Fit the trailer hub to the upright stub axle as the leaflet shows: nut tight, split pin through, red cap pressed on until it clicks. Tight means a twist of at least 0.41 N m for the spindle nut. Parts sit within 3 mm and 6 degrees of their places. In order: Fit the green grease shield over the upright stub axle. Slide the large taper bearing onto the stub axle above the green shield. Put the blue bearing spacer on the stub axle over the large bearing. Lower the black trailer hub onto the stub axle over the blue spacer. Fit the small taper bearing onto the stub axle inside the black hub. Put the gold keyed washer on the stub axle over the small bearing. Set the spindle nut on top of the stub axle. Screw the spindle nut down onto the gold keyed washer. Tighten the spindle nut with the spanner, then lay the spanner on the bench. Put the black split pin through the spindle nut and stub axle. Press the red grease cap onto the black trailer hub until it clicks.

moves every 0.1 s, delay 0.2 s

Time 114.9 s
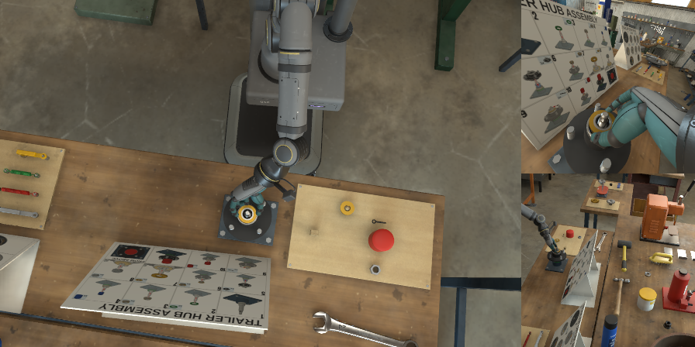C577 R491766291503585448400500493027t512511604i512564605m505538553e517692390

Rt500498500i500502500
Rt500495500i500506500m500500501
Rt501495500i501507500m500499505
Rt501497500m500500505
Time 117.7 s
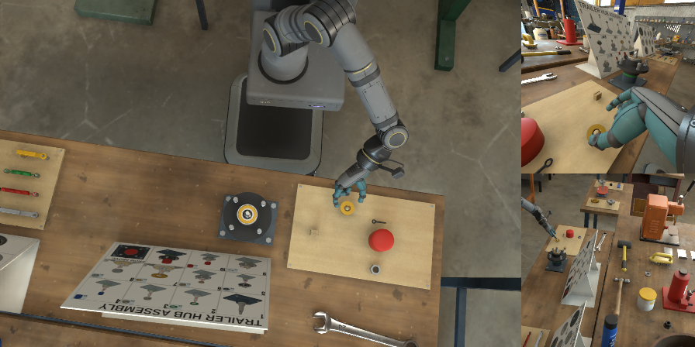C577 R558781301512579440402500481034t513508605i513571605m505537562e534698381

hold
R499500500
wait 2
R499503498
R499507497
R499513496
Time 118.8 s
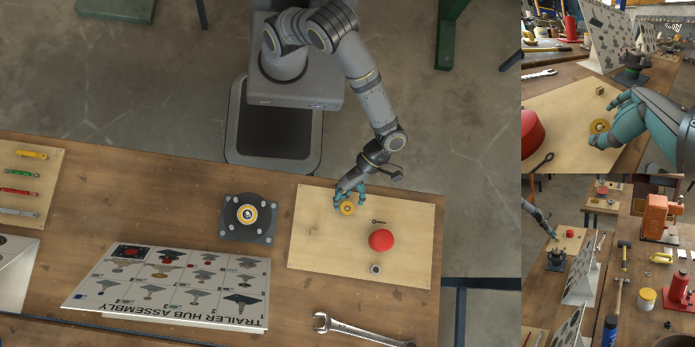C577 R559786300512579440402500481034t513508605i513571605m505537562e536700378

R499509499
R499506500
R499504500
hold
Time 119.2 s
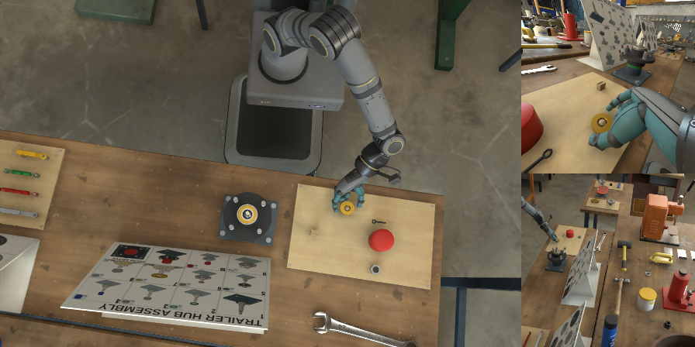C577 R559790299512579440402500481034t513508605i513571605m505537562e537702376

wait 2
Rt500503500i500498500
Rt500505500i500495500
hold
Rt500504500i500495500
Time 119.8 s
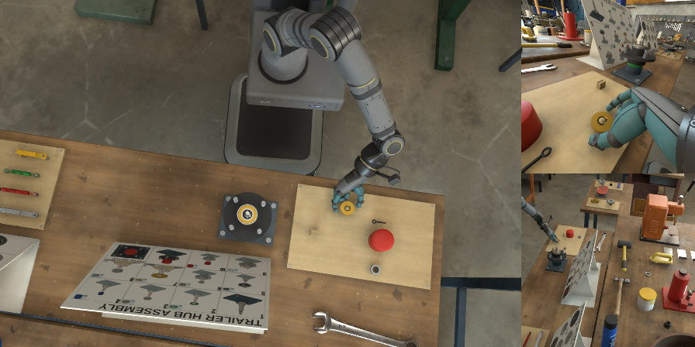C577 R559791299512579440402500481033t513508605i513571605m505537562e537703375

Rt500504500i500495500
Rt500504500i500495500
Rt500504500i500495500
Rt500504500i500495500
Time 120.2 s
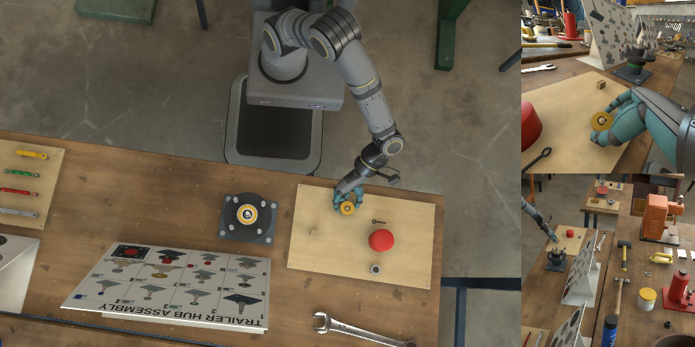C577 R559791299512579440402500481025t513513605i513565605m505537562e537703375

Rt500502500i500497500
Rt500506499i500494499m500500499
Rt500510498i501490498m500500497
Rt500511498i501489498
Rt501512498i502487497m500500497
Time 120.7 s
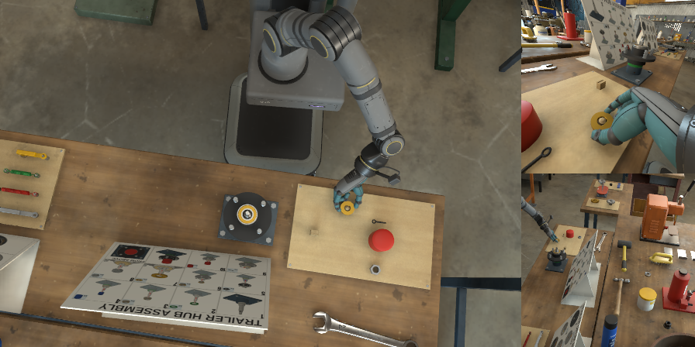C577 R558791299512579440402500481021t513516605i513562606m505537562e537703376

Rm500500497
hold
Rm500500497
hold
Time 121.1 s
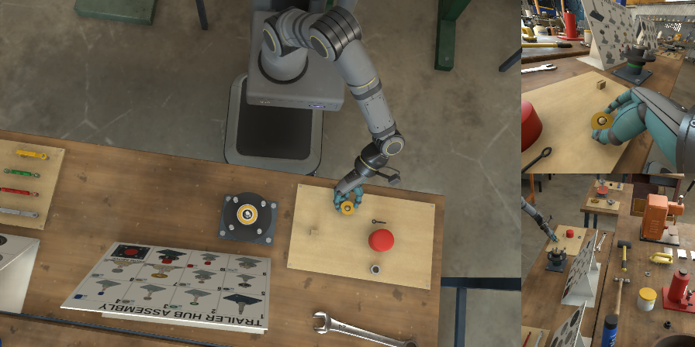C577 R559791299512579440402500481020t513516605i513561605m505537559e537703375

hold
R499496500m500500498
R499493500
R498487499
R495482499m500501499
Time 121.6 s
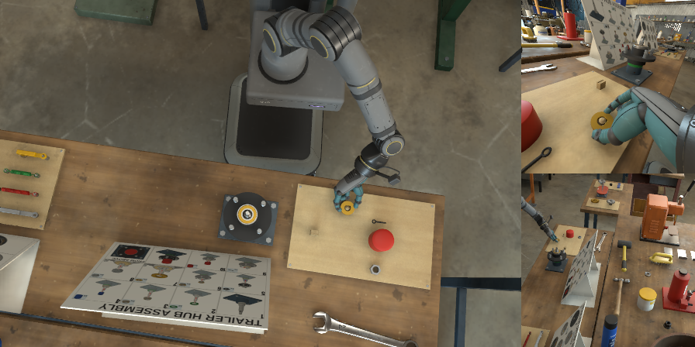C577 R559791299512579440402500481020t513516605i513561605m505537555e537703376

R487473498
R478466497
R465459496499501500500
R454456495
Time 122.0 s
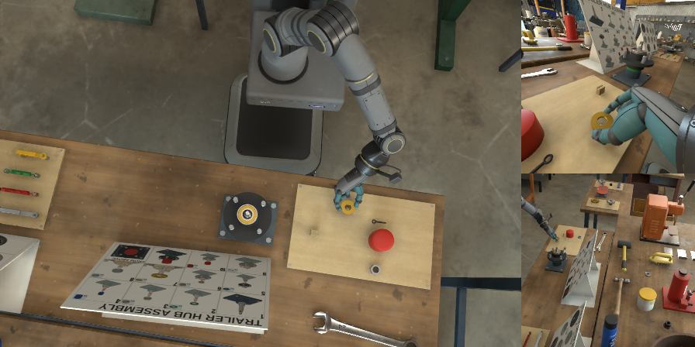C577 R558787299512579440402500481020t513516605i513561605m505537553e535700378

R445456494500502500500
R440458493
R437462493501502500500
R435464492500502501500
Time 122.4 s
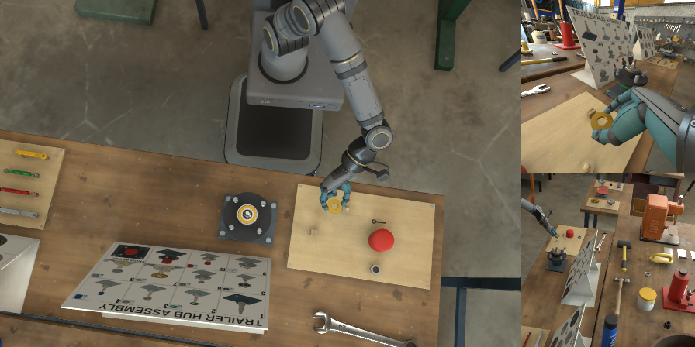C577 R547774298512578439402500481020t513516605i513561605m505538553e527694387

R434468492500502501500
R432470492500502500500
R431475492500502500500
R431479492500502500500t502512498i500489498
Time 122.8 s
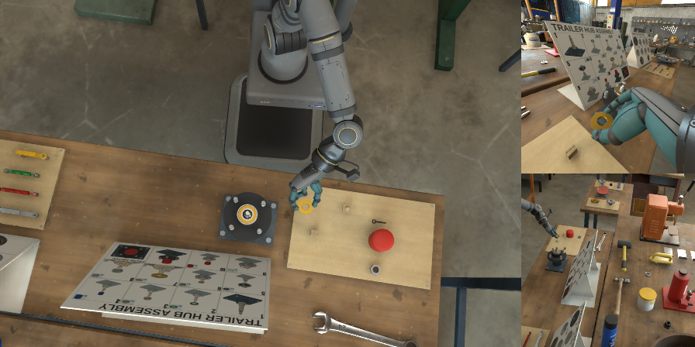C577 R527762296511579439401500483020t513516605i513561605m505538553e521691396

R438486493
R447494494500502500500
R462503495
R474509497
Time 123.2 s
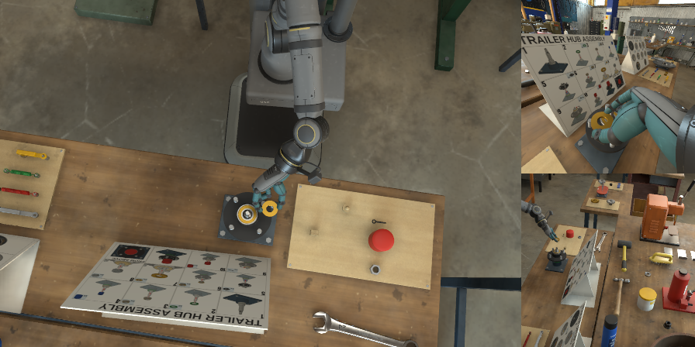C577 R502753293509579440401500485020t513516605i512561605m505538553e517690400

R486510498
R492509499
hold
hold
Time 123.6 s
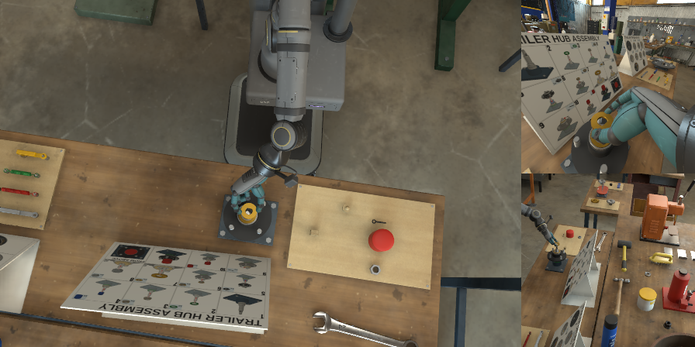C577 R492755292509579439401500486020t514516605i512561605m505538553e516691399

hold
hold
hold
R500501500500497500500
R499503500500494500500
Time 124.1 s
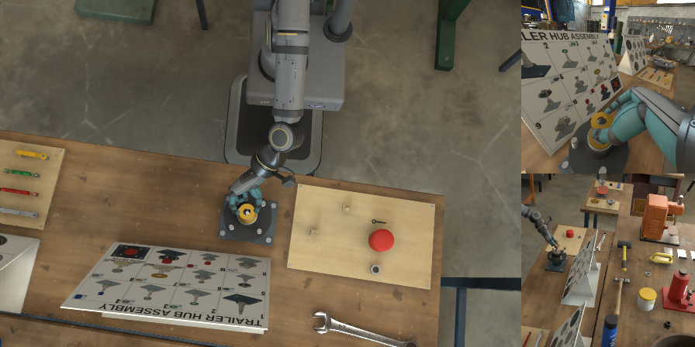C577 R491756292509579439401500486020t514516605i512561605m505538553e516691398

R499507500
R499510499
R499514499t499512497i502488497
R499517499500499500500
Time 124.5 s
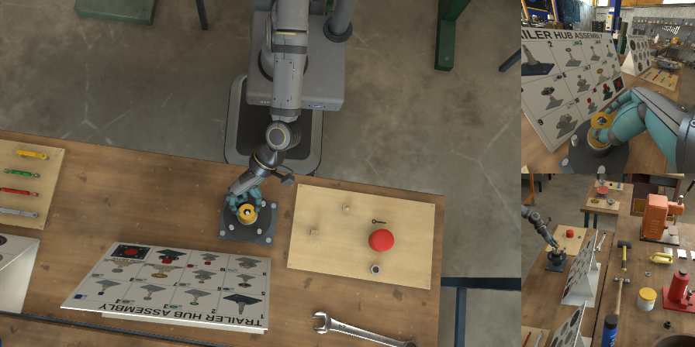C577 R491758292511579440402500482020t514516605i512561605m505538553e516691398

R499517500
R499515500
R500511500
R500509500
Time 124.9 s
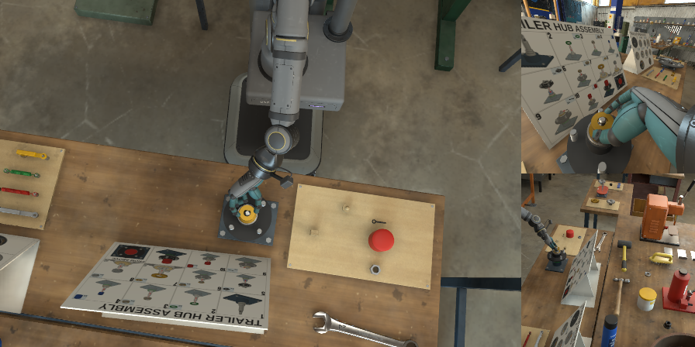C577 R491763292512579440402500481020t512516604i512560605m505538553e516691396

R499506500
R499504500t501509499i501491499
R499502500t500503500i500497500
Rt500499500i500501500
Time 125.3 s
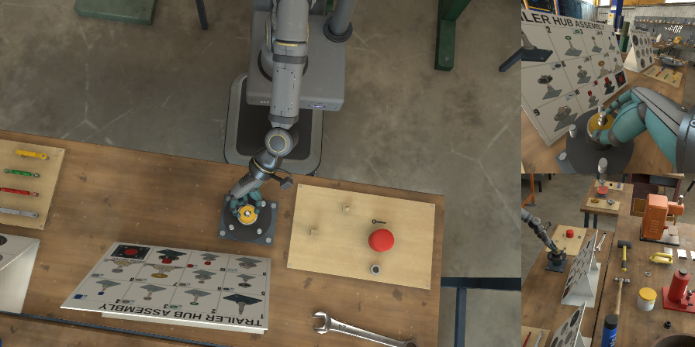C577 R491766292512579440402500481020t512516604i512560605m505538553e516691395

Rt500499500
Rt500499500i500502500
Rt500498500i500503500
R499500499t500495500i500508500m500500501
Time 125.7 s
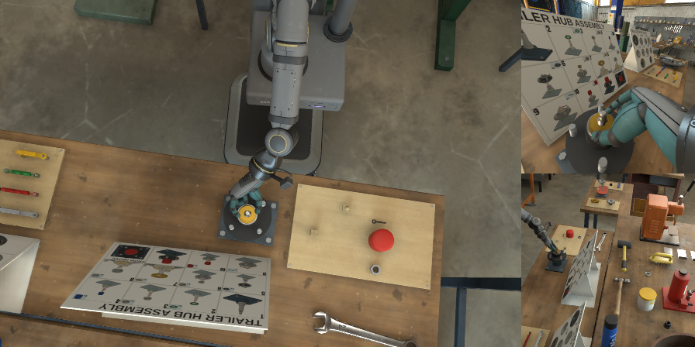C577 R491766292512579440402500481023t512514604i512561605m505538553e516691395

Rt500494500i500510500m500499504
Rt501497500i500511500m500498506
Ri500503500m500499506
Ri500499500m500500505
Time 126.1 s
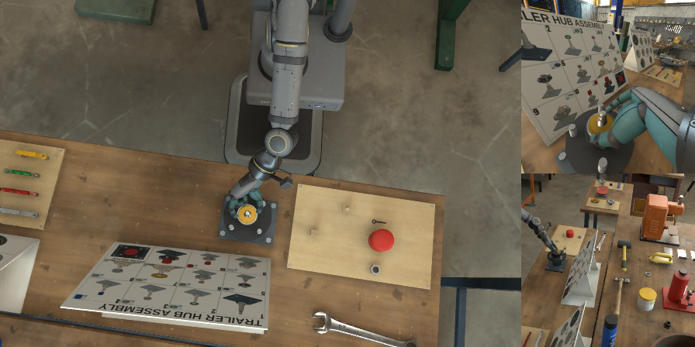C577 R491766292512579440402500481031t512509604i512569605m505537556e516691394

hold
Rm500500502
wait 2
R502490499497499500500t500494500i500505500
R507479498495498500500t500488500i500511500
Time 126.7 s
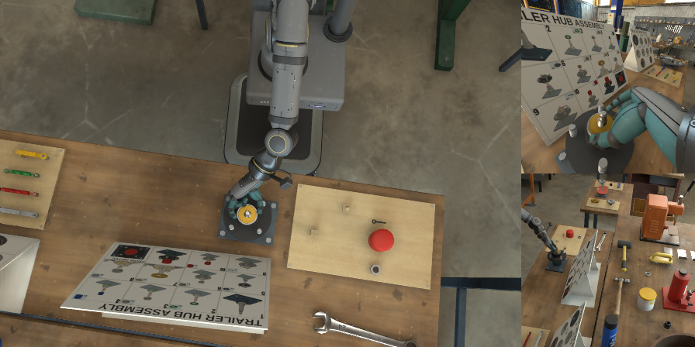C577 R491766292512579440402500481031t513509604i512570605m505536562e516691394

R518472493493491501500t500484500i500515500
R529472489493483503500t500485498i500514498
R537479484494475506500
R540486482496470508500t500496499
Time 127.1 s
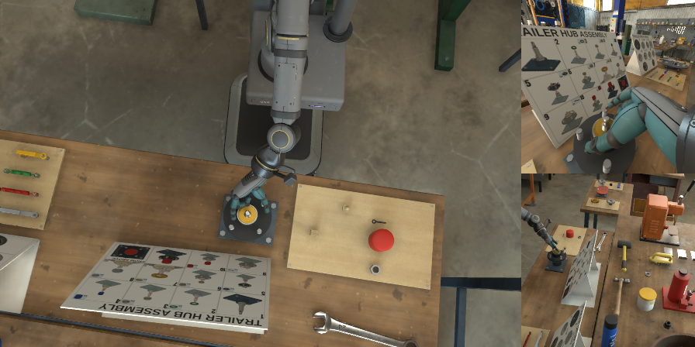C577 R495760290515576436403498476052t512496605i512583605m505536562e516691397

R542495482499467510500
R542500481501466510500
R542504481502465510500
R542506481502465510500
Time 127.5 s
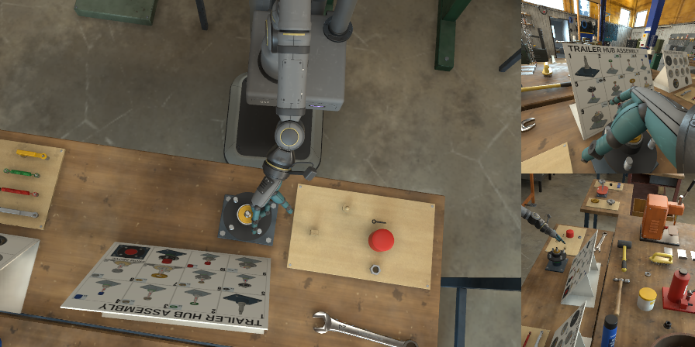C577 R508756285528576441417489446061t512489603i512589604m505536562e516691399

R541508481503465510500
R541509481503466511500
R541510481504466511500
R541511481504466512500
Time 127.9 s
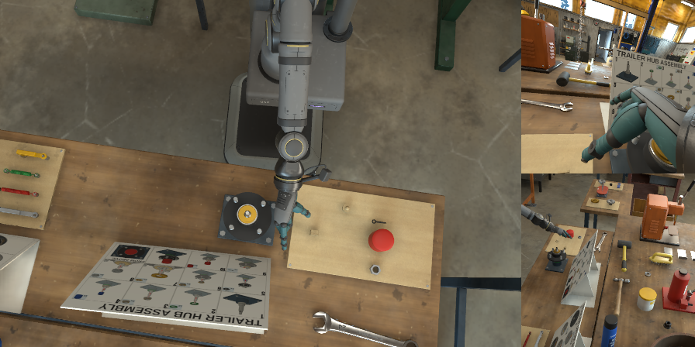C577 R522758279539581456445482418060t512490603i512589604m505536562e517692393

R541512481504467512500
R541513482504467513500
R541514482504467513500
R541515482504467514500
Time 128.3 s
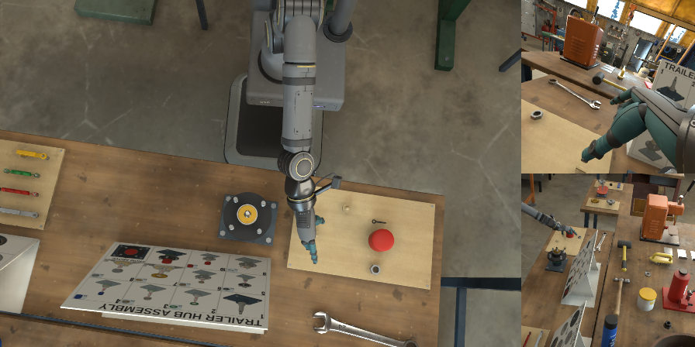C577 R536762274540588475482481403060t512490603i512589604m505536562e519695384

R540516482503467514500
R540516483502468514500
R541517483502468515500
R542518483501469516500
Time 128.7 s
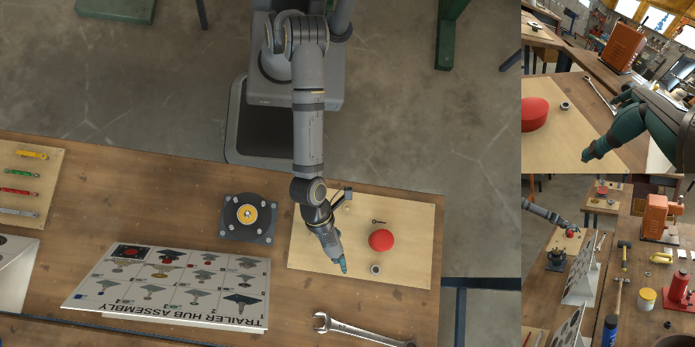C577 R549767268532595493521486403060t512490603i512589604m505536562e522701372

R543520483500469517500
R543522484498470517500
R540521486497474516500
R534519488496480513500
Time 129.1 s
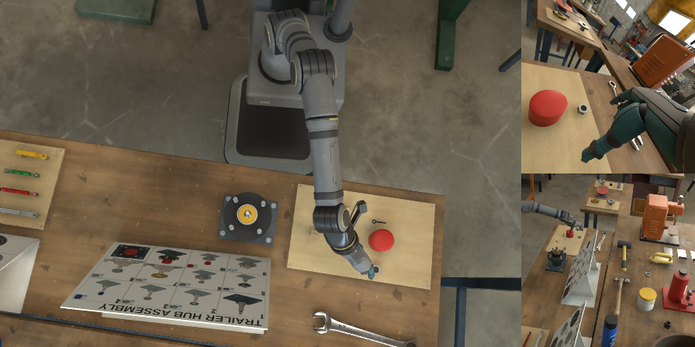C577 R562774263514599503555495417060t512490603i512589604m505536562e527713359

R527516491496487508500
R520514493497493503500
R513510495
R507507497499499499500
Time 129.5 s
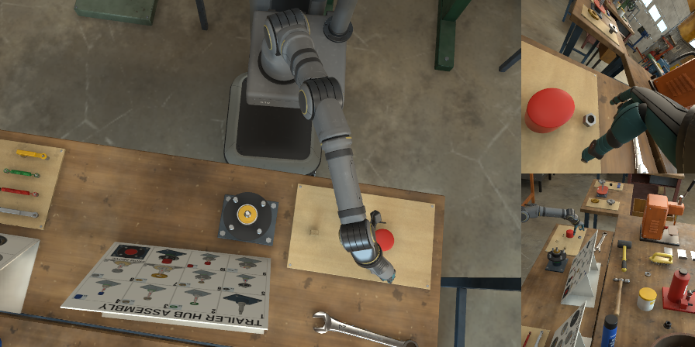C577 R573780259499600501573501431060t512490603i512589604m505536562e533729351

R503503498
hold
hold
hold
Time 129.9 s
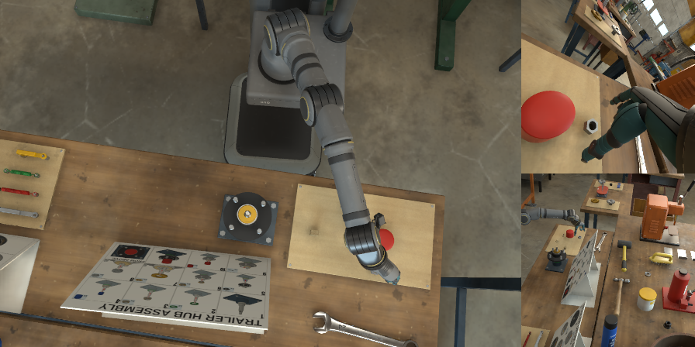C577 R576783258500600500574500432060t512490603i512589604m505536562e534734349

hold
Ri501500500
Rm500500505
Ri503500500m499505520
Ri504500500m498525537
Ri504500501m499545536
Rm499543521
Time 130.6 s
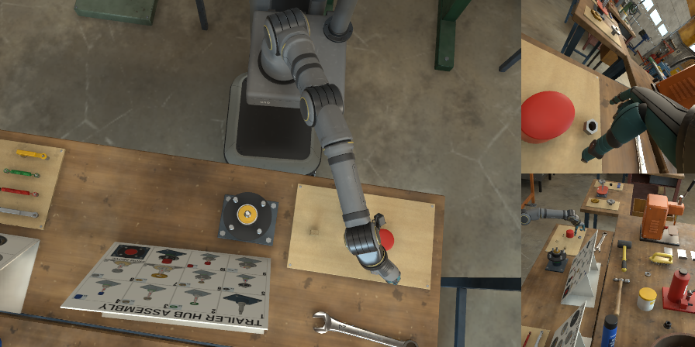C577 R576783258500600500574500432060t512490603i514589604m505536570e535735349

Rm500531505
Rm500515500
hold
Rt500504501i500497501m500499500
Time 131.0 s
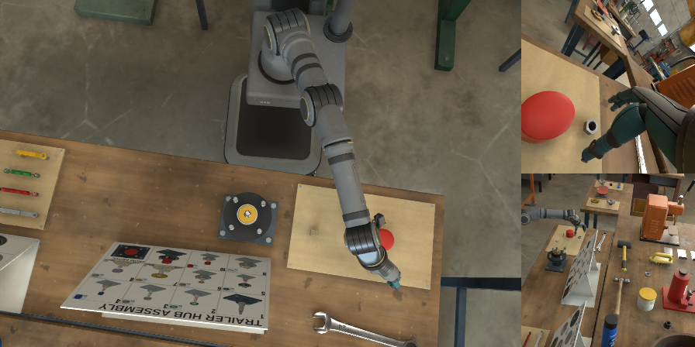C577 R576783258500600500574500432081t512490603i518589604m503583606e535735349

R499501500t500511501i500491501m500491500
R499503500t500516501i500486501m500488500
R499506500t500513500i500488500m500488500
R499508500t500512500i500490500m500488500
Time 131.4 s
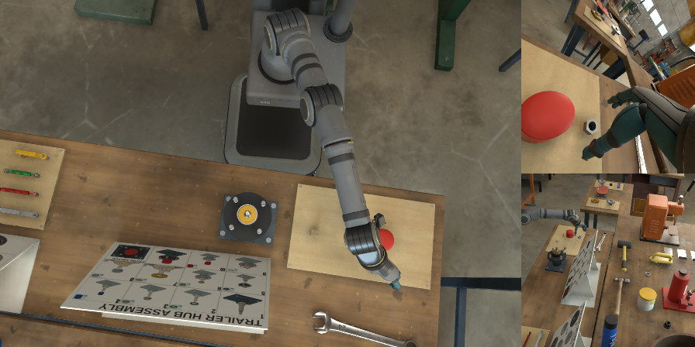C577 R576783258500600500574500432079t513494604i518585605m504586605e535735349

R499510500t500506500i500489500m500488500
R499510500t500506500i500496500m500493500
R499511500t500505500i500496500m500495500
R499511500t500503500m500499500
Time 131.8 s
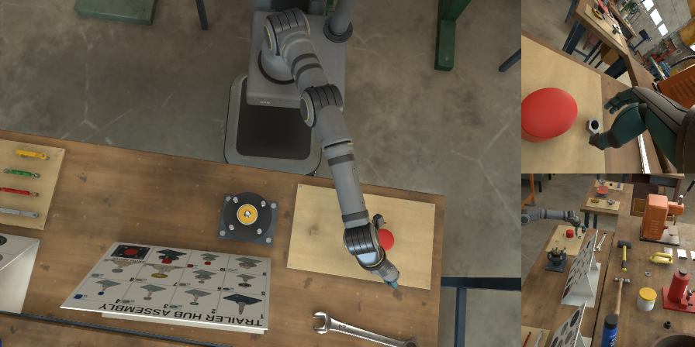C577 R576785258500600500574500432048t513509604i518569606m504570605e535735349

R499510500t500499500i500499500m500499500
R499508500t500501500i500498500m500499500
R499507501t501510499i500493499m500496499
R499506501t500502500i500498500m500499500
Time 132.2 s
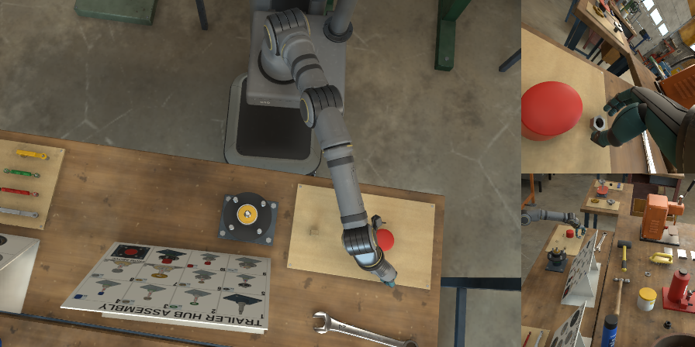C577 R576789258500600500574500432040t513513604i518566606m504566605e535736349

hold
R500502500
hold
Rt500503500i500495500m500496500
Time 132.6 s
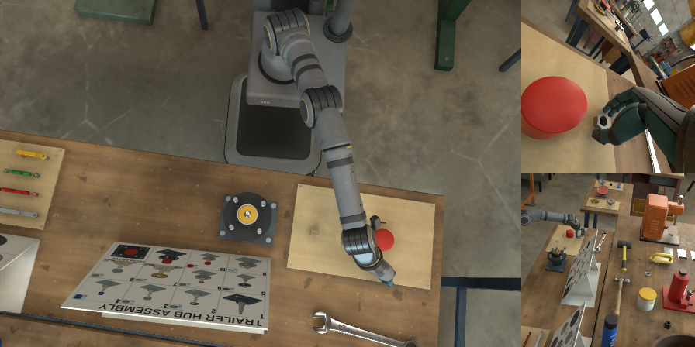C577 R576791258500600500574500432034t513516604i518563605m504564605e535736349

Rt500504500i500494500m500495500
Rt500504500i500494500m500495500
Rt500504500i500494500m500495500
Rt500504500i500494500m500495500
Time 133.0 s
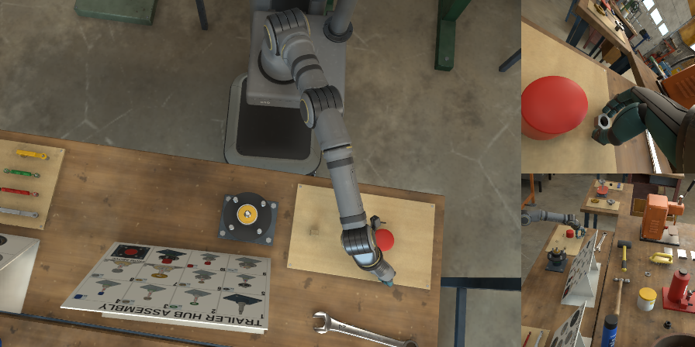C577 R576792258500600500574500432031t513517604i518560606m504561605e535736349

Rt500504500i500493500m500495500
Rt500499500i500498500m500495500
Rt500499500i500499499m500495500
Rt500503500i500495499m500499500
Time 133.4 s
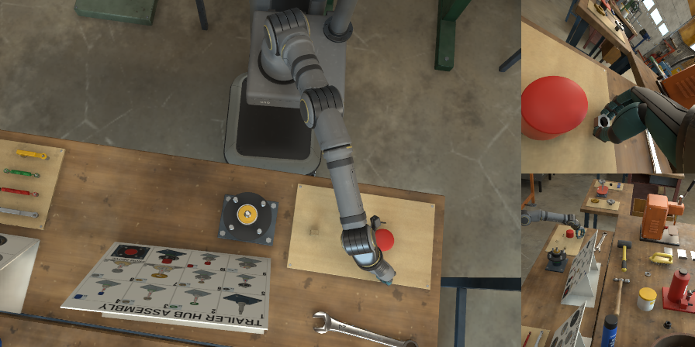C577 R576792258500600500574500432022t513520605i518554606m504555605e535736349

Rt501513498i500491498m500499499
Rt501519495i500488496m500497498
Rm500496498
Rt502518495i499487496m500495498
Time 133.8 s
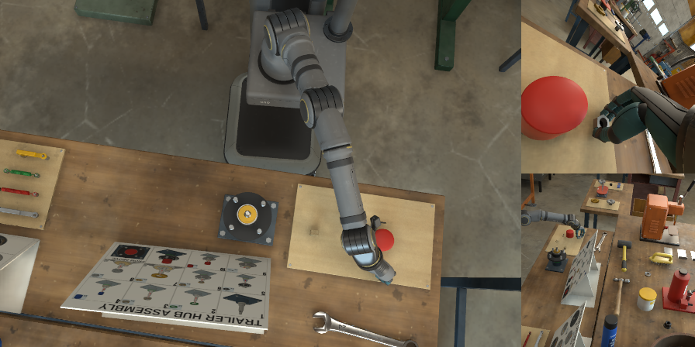C577 R576791258500600500574500432020t513520605i518552606m504553606e535736349

Rm500495498
Rt504516496
hold
hold
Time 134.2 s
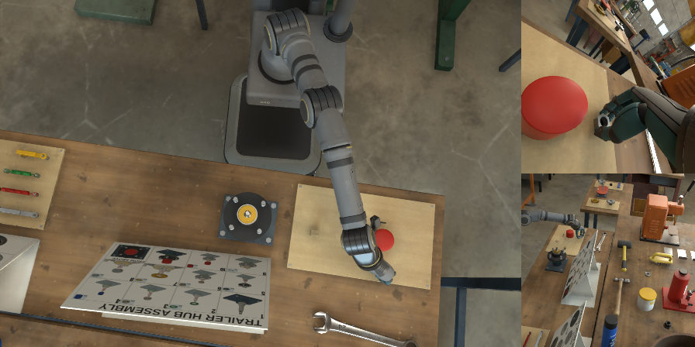C577 R576791258500600500574500432018t511522604i519552606m503553605e535736349

R497494501
R494486502
R486477505
R477470509500499500500
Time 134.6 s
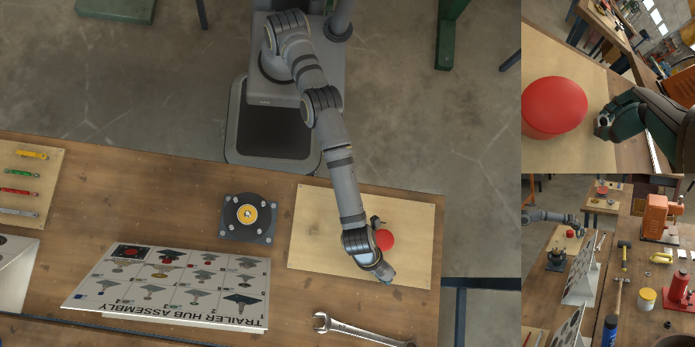C577 R576791258500600500574500432018t512521605i519552606m503552605e535736349

R465465514
R455463518500498500500e481455520
R447464521500498500500t504518495i498486495e478456522
R443466523500497500500t504520494i498485494
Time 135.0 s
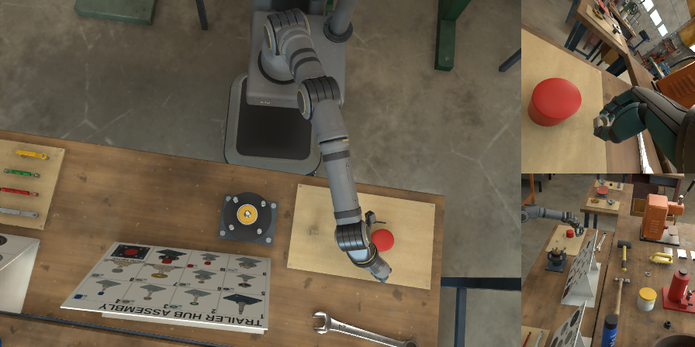C577 R570783260500600500574500433018t512521605i519552606m503552605e532727352

R440469523501497500500t504521493i498483493m501495498
R439471524501497500500t504522492
R439473524501497500500
R438474524501497500500t503522493
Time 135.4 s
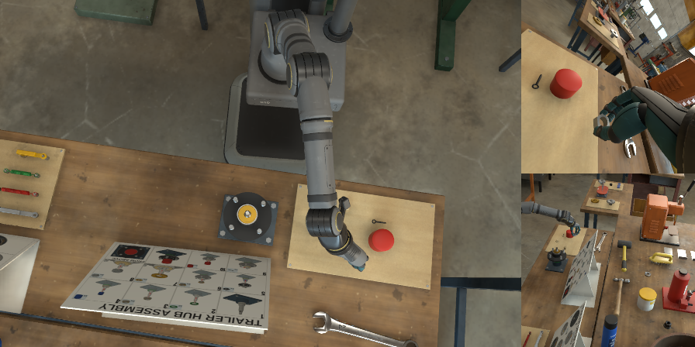C577 R552772267500600499576499435018t513521605i518552606m503552605e524713359

R438476524
R437477524500497500500
R437479525500497500500
R437480525501497500500
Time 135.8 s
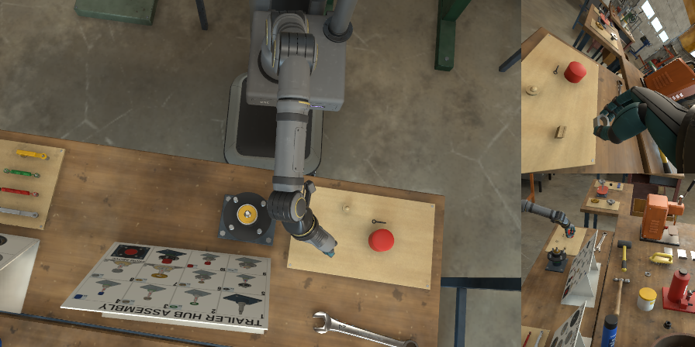C577 R533764275500600500578499437018t513522604i518552606m504552605e516706366

R436482525501497500500
R437484524
R444488522501498500500
R453492518500498501500
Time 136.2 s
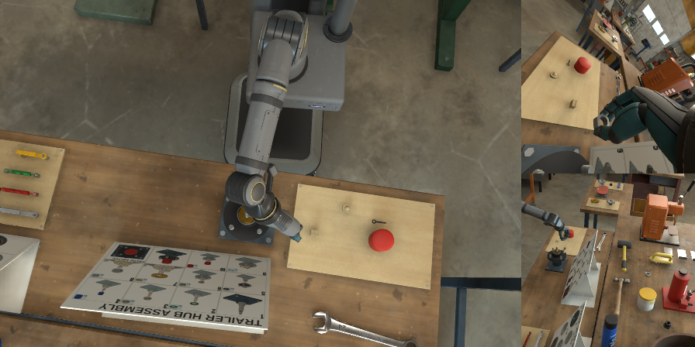C577 R515758282501600500579499439018t513522604i518552606m504552605e509702371

R465497514
R474500510t503516495i499487495m500497499
R483502506501499500500
R490503504
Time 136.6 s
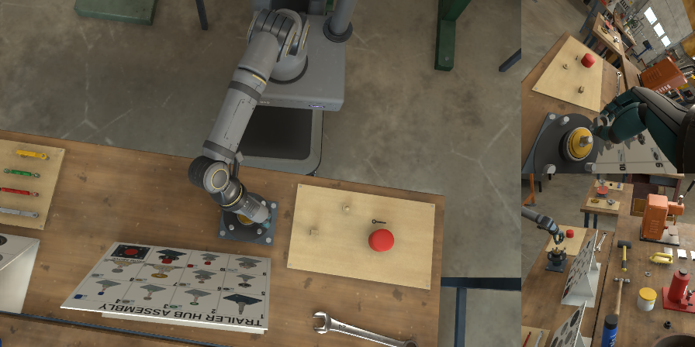C577 R496754289500600500581500441018t513522604i518552606m504552605e504701374

Rt503516496i499486495
R498502500
hold
hold
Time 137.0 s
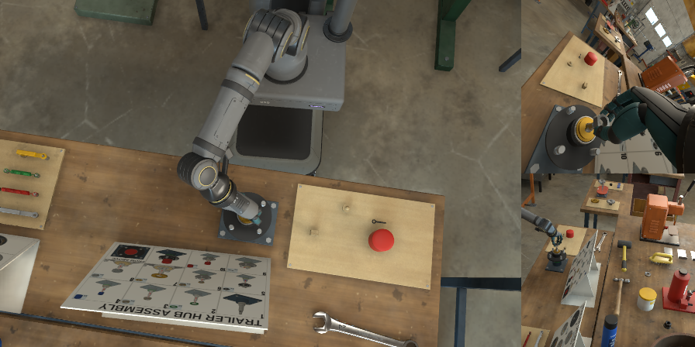C577 R492755291500600500582500442018t513521604i518552606m504552605e503702374

R500500500
hold
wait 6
R501501499
R502503498
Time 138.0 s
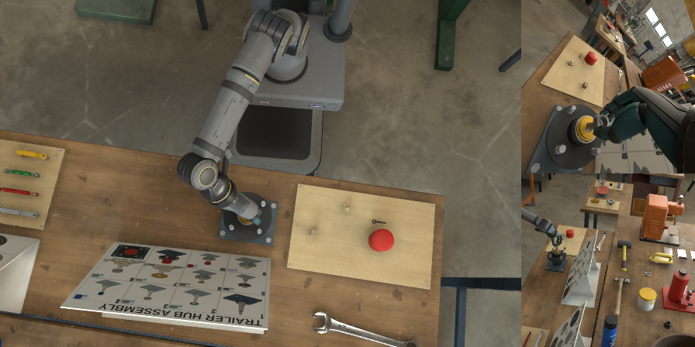C577 R492755291500600500582500442018t513521605i518552606m504552605e503702373

R502506497
R501508498
R500511499
R500513500
R500513500
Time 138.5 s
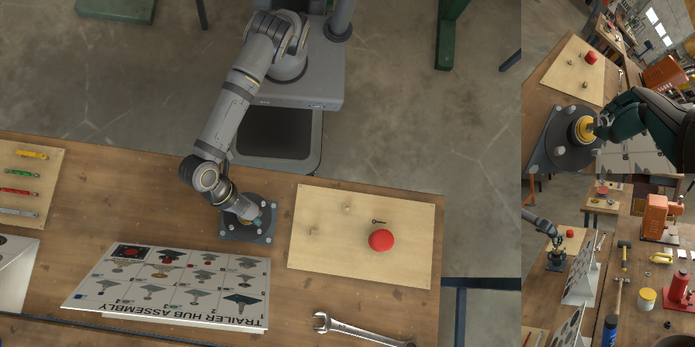C577 R492757290500600500581500442018t513521605i518552606m504552605e503702373

R500511500
R499508500
R499507500
Re503500498
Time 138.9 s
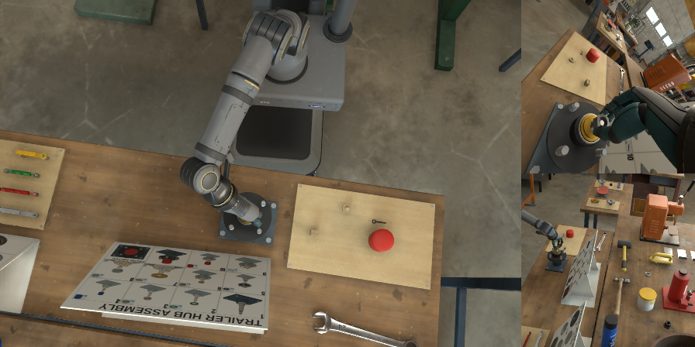C577 R493761290500600500581500442018t513521605i518552606m504552605e503703372

R500503500499502500500t502517495m500498500
R500501500499512500500
R500501499500525500500t502518495
R499501499500543500500t503520494i499485494m500497499
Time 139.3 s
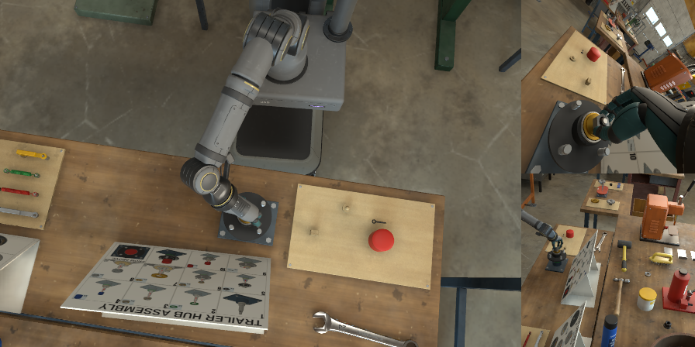C577 R492763290500600500581500442018t513521605i518552606m504552605e503703372

R498501499501558500500t503522493i499484494
R498501500500566500500t504523492i498483493
R498502500500569500500
R498501500499565501500t505522493m501497499
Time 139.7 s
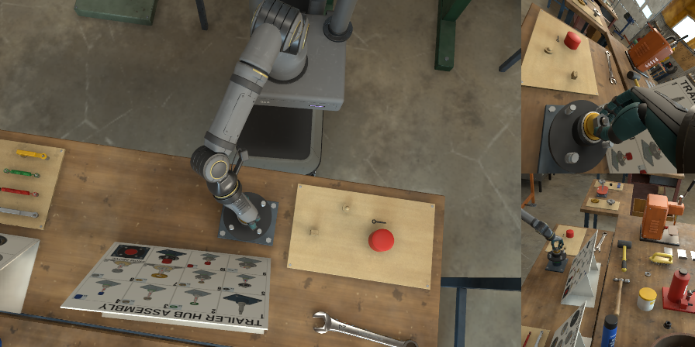C577 R492763290500600500553500415017t512521604i519551606m503551605e508697379

R498501500499561500500
R498501500499558500500e528501502
R498501500499560500500
R498501500499564501500
